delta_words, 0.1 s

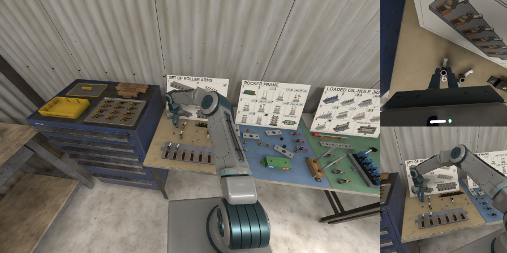R -101 728 687, 0 100 -1, 93 1 37, 16. Base. Head -4 48. Camera 756, 0 74 67, 100 0 0

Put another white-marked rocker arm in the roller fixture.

R right 5 up 23 near 14 cw 2 close 4 B500500500
